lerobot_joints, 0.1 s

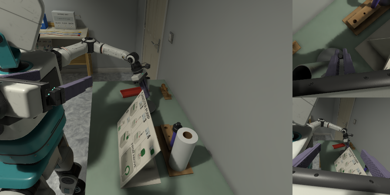R joints 64 59 1 124 -47 78 -4, 284 -136 572, 17 94 -30, 99 -16 6, 128. L joints 81 76 -85 99 -94 59 2, 534 397 169, 42 -17 -89, -37 -93 0, 12. Torso joints 407. Base. Camera 474 -481 784, 5 81 -58, 100 0 9
{"right_j1.pos": 64.0, "right_j2.pos": 59.0, "right_j3.pos": 1.2, "right_j4.pos": 124.4, "right_j5.pos": -47.5, "right_j6.pos": 78.4, "right_j7.pos": -3.6, "right_grip.pos": 100, "left_j1.pos": 80.5, "left_j2.pos": 76.5, "left_j3.pos": -84.6, "left_j4.pos": 99.3, "left_j5.pos": -93.6, "left_j6.pos": 59.5, "left_j7.pos": 1.6, "left_grip.pos": 9, "t1.pos": 407.4, "forward.pos": 0.0, "left.pos": 0.0, "turn_left.pos": 0.0}

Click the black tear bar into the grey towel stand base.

{"right_j1.pos": 64.1, "right_j2.pos": 59.0, "right_j3.pos": 1.0, "right_j4.pos": 124.3, "right_j5.pos": -47.6, "right_j6.pos": 78.4, "right_j7.pos": -3.6, "right_grip.pos": 100, "left_j1.pos": 79.9, "left_j2.pos": 76.3, "left_j3.pos": -84.9, "left_j4.pos": 99.0, "left_j5.pos": -93.8, "left_j6.pos": 58.6, "left_j7.pos": 1.5, "left_grip.pos": 0, "t1.pos": 407.4, "forward.pos": -0.2, "left.pos": 0.0, "turn_left.pos": 0.0}
